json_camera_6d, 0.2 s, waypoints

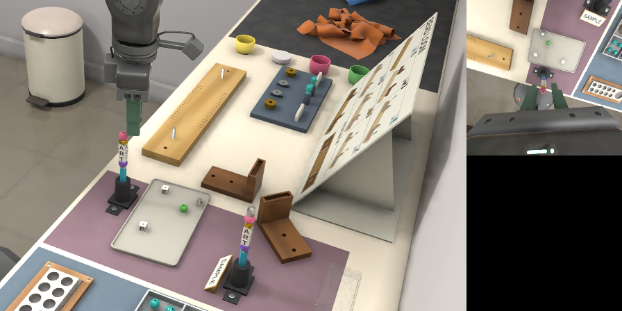R -160 -55 991, -11 79 60, 5 61 -79, 29. Camera 1571, 11 -79 -61
{"arm": {"position": [-0.160, -0.055, 0.991], "rotation": [0.993, 0.059, 0.107, 0.049, 0.612, -0.789], "gripper": 0.029}}

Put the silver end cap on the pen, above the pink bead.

{"arm": {"position": [-0.130, -0.039, 1.001], "rotation": [0.974, -0.032, 0.223, 0.195, 0.614, -0.765], "gripper": 0.023}}
